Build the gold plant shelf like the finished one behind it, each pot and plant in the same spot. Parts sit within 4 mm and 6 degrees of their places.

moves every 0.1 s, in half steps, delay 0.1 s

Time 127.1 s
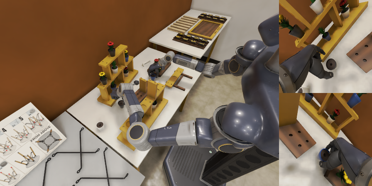C548 R523697482500600500405500531026t515516625i515572626m506543574r490540566l479539560e618654443 L459687409500600500566500425050t515498624i515409626m507456574r490460566l479461560e495628312

Rt501511498i501490497m500500497r500500497l500500497
Rt501513498i501489497l501500497
Ri501489498m500500497r500500497
Rm500500497r500500497l501501497
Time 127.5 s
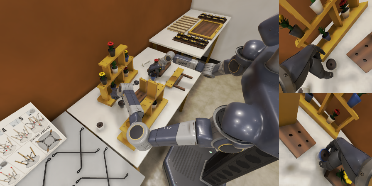C548 R523698482500600500405500531025t515517624i515570625m506544572r490540564l479539557e618654443 L459687409500600500566500425050t515498624i515409626m507456574r490460566l479461560e495628312

Rm500500497
Rm500500497r500500497l500500498
R500496497m500500497r500500497l500500498
R500482497
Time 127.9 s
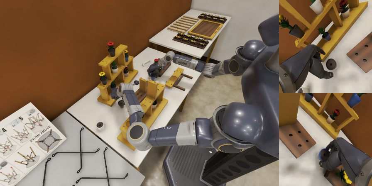C548 R523698482500600500405500531024t515517624i515571625m506544568r491540561l479540555e618654443 L459687409500600500566500425050t515498624i515409626m507456574r490460566l479461560e495628312

R501464498m500500497r500501497l500501498
R503442500e500478520
R502424497e498472526
R501408488m500501498r499501499l500501499e495468526
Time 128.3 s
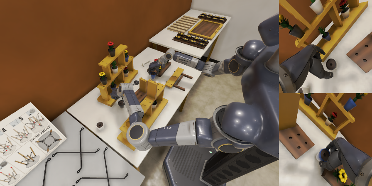C548 R523692481500600500405500531024t515517624i515571625m506544565r491540558l479540552e619652445 L459687409500600500566500425050t515498624i515409626m507456574r490460566l479461560e495628312

R499400474500498500500e492466527
R499406452500494500500
R499422429498492499500t500512499r500501499
R498440408498490499500
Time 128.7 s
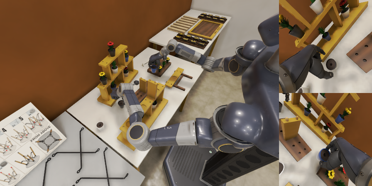C548 R522670476500600500405499530025t515517624i515571625m506545563r490541557l478541551e618646450 L459687409500600500566500425050t515498624i515409626m507456574r490460566l479461560e495628312

R497454399500490500500
R499460396500490500500
R499462396500490500500e479492504
R498462395498490499500e472486506
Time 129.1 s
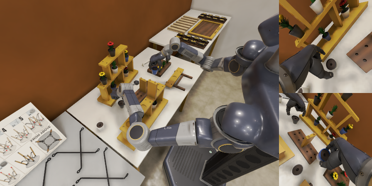C548 R522660458500600500403500524025t515518625i515571625m506545563r490542556l478541551e616646450 L459687408500600500566500425050t515498624i515409626m507456574r490460566l479461560e495628312

R496460396498488499500e464484505
R498460398500488500500e456484502
R499460396500490500500e450480502
R499460396500490500500
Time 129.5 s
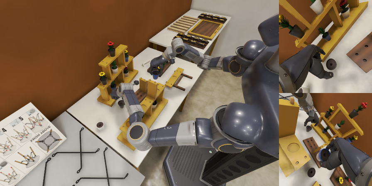C548 R521651433500600500401500515025t515518625i515571625m506545563r490542556l478541551e609643451 L459687409500600500566500425050t515498624i515409626m507456574r490460566l479461560e495628312

R498464400500490500500
R498482418498490499500
R499500439
R502516468
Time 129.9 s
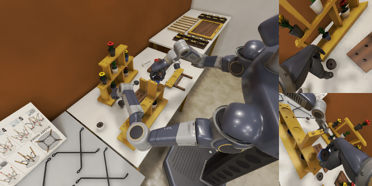C548 R521644412500600500400500507025t515518625i515571625m506545563r490542556l478541551e597638450 L459687408500600500566500425050t515498624i515409626m507456574r490460566l479461560e495628312

R503522490499498502500
R501514498
hold
hold
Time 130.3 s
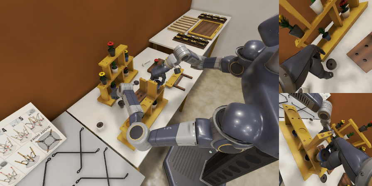C548 R521648408500600500400500506025t515518625i515571625m506545563r490542556l478541551e596641448 L459687408500600500566500425050t515498624i515409626m507456574r490460566l479461560e495628312

hold
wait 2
R503500502
hold
hold
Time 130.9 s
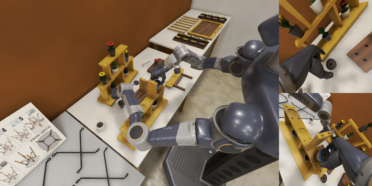C548 R520648408500600500400500506025t515518625i515571625m506545563r490542556l478541551e596641448 L459687408500600500566500425050t515498624i515409626m507456574r490460566l479461560e495628312

hold
R501512498497500498500
R501528498495500496500e512512497
R501532498495500496500
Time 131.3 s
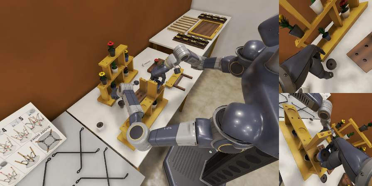C548 R521649408501600499400501506025t515518625i515571625m506545563r490542556l478541551e597642448 L459687408500600500566500425050t515498624i515409626m507456574r490460566l479461560e495628312

R503528500
R503522500
R503514500
R501506498
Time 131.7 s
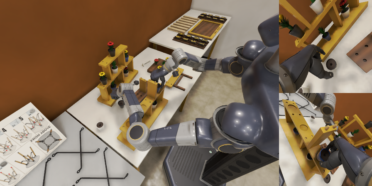C548 R521656408502600496400503506025t515518625i515571625m506545563r490542556l478541551e600645447 L459687408500600500566500425050t515498624i515409626m507456574r490460566l479461560e495628312

hold
hold
L501516498t500495500i500504500
L501534498
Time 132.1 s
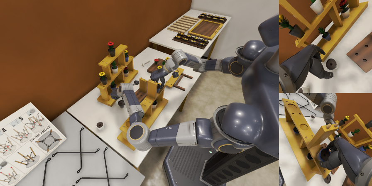C548 R521657408502600497400502506025t514517625i515571625m506545563r490542556l478541551e601646446 L459687408500600500566500425050t515498624i515409626m507456574r490460566l479461560e495628312

L503542500t500495500i500504500e508516509
L503540500t500495500i500504500e505510509
L501530498i500504500
L501518498t500496500i500504500
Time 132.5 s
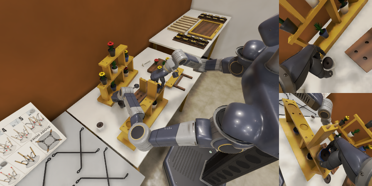C548 R521657408502600497400502506025t514517625i515571625m506545563r490542556l478541551e601646446 L459695408500600500566500425042t515492624i515414626m507456574r490460566l479461560e496631313

Lt500496500i500505500
Lt500496500i500505500
Lt500497500i500505500
L501500498t500497500i500505500
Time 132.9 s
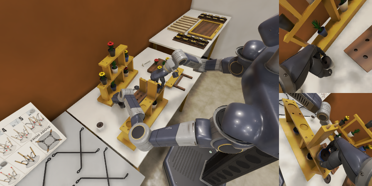C548 R521657408502600497400502506025t514517625i515571625m506545563r490542556l478541551e601646447 L459697408500600500566500425034t515487624i515420626m507456574r490460566l479461560e497632313

Lt500497500i500505500
Lt501496500i500505500
Lt501496500i500505500
Lt500496500i500505500
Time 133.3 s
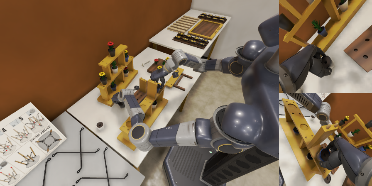C548 R521657408502600497400502506025t514517625i515571625m506545563r490542556l478541551e601646447 L459698408500600500566500425029t515484624i515425626m507456574r490460566l479461560e497632313

Lt500499500i500502500
Lt500494499i500506499m500500499r500500499l500500499
Lt501490499i501510498m500500497r500500497l500500497
Lt500488498i501511497l501500497
Rt501509499i501492499r500501500 Lt501487498i502513497m500500497r500500497
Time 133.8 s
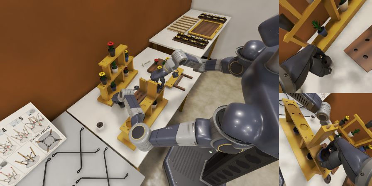C548 R521657408502600497400502506025t514517625i515571625m506545563r490542556l478541551e601646447 L459698408500600500566500425024t515482624i515428626m507456572r490460564l479461558e497632313

Rt500503500i500497500 Lm500500497r500500497l501499497
Rt500499500i500501500r500499500 Li501512498m500500497
Rt500498500i500502500r500499500 Lm500500497r500500497l500500498
Rt500497500i500503500 Lm500500497r500499497l500500498
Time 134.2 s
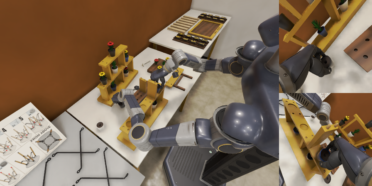C548 R521657408502600497400502506027t514516625i514572626m506545563r490542556l478541551e601646447 L459698408500600500566500425024t515482624i515429625m507456569r490460561l479460555e497632313

Rt500496500i500504500
Rt500489500i500513500m500499505r500500503l500500503 Lm500500497r500499498l500499498
Rt500492500i500513500m500498507r500499504l500499503
Rt501495500m500498507r500499507l501498506 Lm500500497r500499498
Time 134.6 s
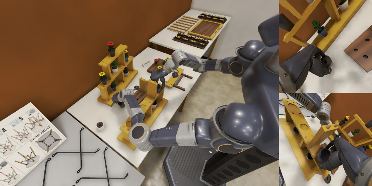C548 R521657408502600497400502506038t514509625i514581626m506544566r490542558l478541553e601646446 L459698408500600500566500425024t515482624i515429626m507456565r490459558l478460552e497632313

Rm500500506
Rm500501504r500499504l500500503 Lm500499498r500499499l500499499
Rm500501503r500500502l500500502
R501496498r500500502l500500502
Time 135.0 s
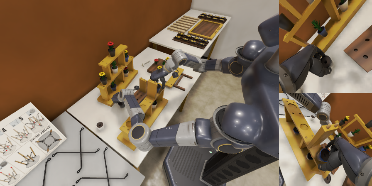C548 R521657408502600497400502506044t515506625i514587626m506543573r490540564l479540558e601646446 L459698408500600500566500425024t515482624i515429626m507455563r490458556l478459551e497632313

Lt500487498r499498499
R503494500 L503494500
R503484500 L503482500
R503470500 L501468498
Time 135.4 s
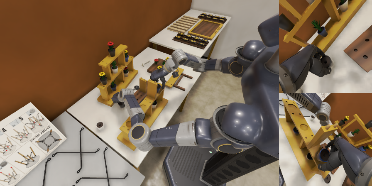C548 R521656408502600497400502506044t515506625i514587626m506543574r490540566l479539559e600646447 L459697408500600500566500425024t514482624i515429626m507455562r490457556l478458551e497632313

R504452508 L501448496
R509442522500504500500 L505430491
R520468556502508501500e525484519 L509428475e486470469
R531504587502510501500e563508516 L514436458e487474455
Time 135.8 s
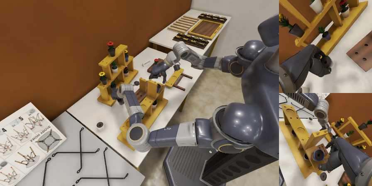C548 R522646412502600497400502508044t515506625i514587626m506543574r490540566l479539559e597640449 L460685407500600500566500425024t514481624i515429626m507455562r489457556l478458551e495628311

R537522599500512500500 L519448446e491482446
R536526601500514500500 L521454440e496488439
R533528601503512500500 L522456436e500488437
R533528598503512500500 L522454431e503486434
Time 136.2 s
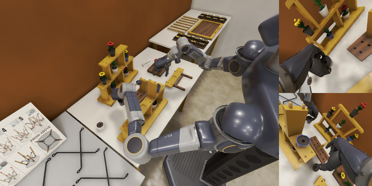C548 R529651434501600497401502517044t515506625i514587626m506543574r490540566l479539559e613644451 L463674395500600500566500425024t514481624i515429626m507455562r489457556l478458551e493624298

R535528600502512501500 L523452427e506484434
R534526600502512501500 L524450423e511484430
R534526600503514500500 L525444421e515480428
R534528600503514500500 L528442418e520480425
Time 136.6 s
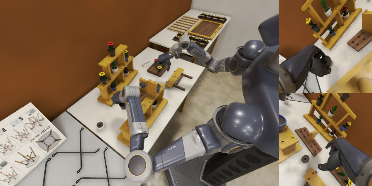C548 R536657456501600498403501526044t515506625i514587626m506543574r490540566l479539559e625648449 L468663379500600500566501425024t514481624i515429626m507455562r489457556l478458551e494621283

R534528600502512501500 L527442415e524478425
R534526600500512500500 L527442415e529476429
R534526600500512500500 L527442415e536480427
R534526600503512500500 L525448418e540482432
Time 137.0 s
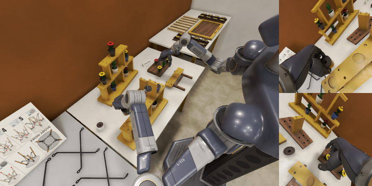C548 R544663479501600498406502535044t515506625i514587626m506543574r490540566l479539559e631649448 L474651361500600500566501425024t514481624i515429626m507455562r489457556l478458551e500616266

R534528600504514501500 L521468433
R533526598502514501500 L517490452
R532524593502512501500 L508508476500500500500
R529524588503510500500 L502518491
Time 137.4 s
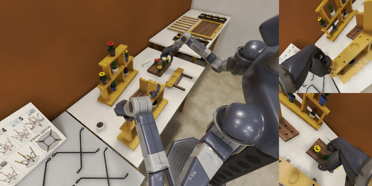C548 R550669498500600498410501543044t515506625i514587626m506543574r490540566l479539559e633647449 L478645349500600500566500425024t514481624i515429626m507455562r489457556l478458551e508615253

R528522582503510500500 L501514498
R526518575502510501500
R523518568502510501500e489476517
R523516563503508500500
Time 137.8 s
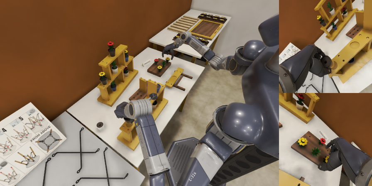C548 R557675518500600499414501550044t515506625i514587626m506543574r490540566l479539559e631643452 L478648348500600500566500425024t514481624i515429626m507455562r489457556l478458551e510617252

R520512553503506500500
R515510539502506501500
R511506526
R505502514
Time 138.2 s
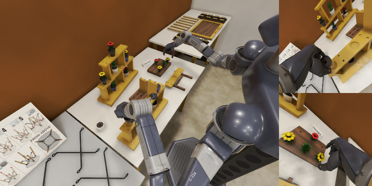C548 R560678529500600499416500555044t515506625i514587626m506543574r490540566l479539559e628638455 L478648348500600500566500425024t514481624i515429626m507455562r489457556l478458551e510617253

R504500505
hold
R501498498
hold
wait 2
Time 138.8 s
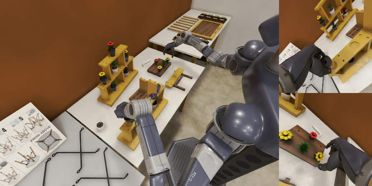C548 R561678531500600500416500555044t515506625i514587626m506543574r490540566l479539559e627638455 L478648348500600500566500425024t514481624i515429626m507455562r489457556l478458551e510617253

Lt502488498
R501498496
hold
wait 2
L502514497
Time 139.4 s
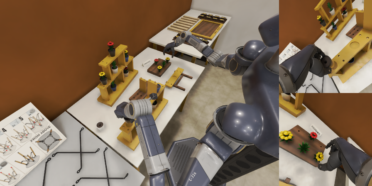C548 R561678531500600500416500555044t515506625i514587626m506543574r490540566l479539559e627638455 L478648348500600500566500425024t515481624i515429626m507455562r489457556l478458551e510617253

L501530496500500497500
L501532496
L502528497e506512499
L503522500e504508498
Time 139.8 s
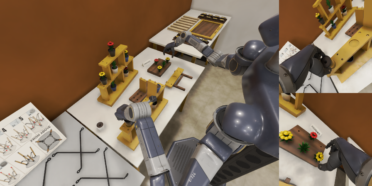C548 R561678531500600500416500555044t515506625i514587626m506543574r490540566l479539559e627638455 L478653347501600500566499425024t515481624i515429626m507455562r489457556l478458551e511620252

L501516498e502506501
hold
hold
R498514499503502502500t500502500i501497500
